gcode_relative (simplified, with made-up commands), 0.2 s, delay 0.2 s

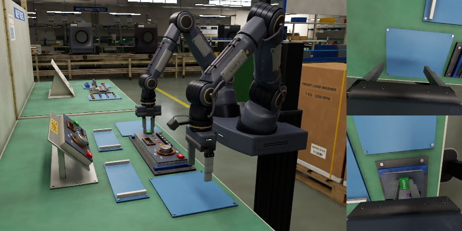R 442 -147 868, 0 0 -100, -100 0 0, 25. L 438 436 919, 0 0 -100, 1 -100 0, 110. Base. Camera 795 1245 1302, -31 -92 -24, -95 32 1

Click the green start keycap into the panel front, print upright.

T1 G91 G1 X-0.1 Y-0.1 Z2.2 A0.0 B0.0 C0.0 S14.6
T2 G91 G1 X-0.4 Y0.0 Z0.2 A0.0 B0.0 C0.0 S110.0
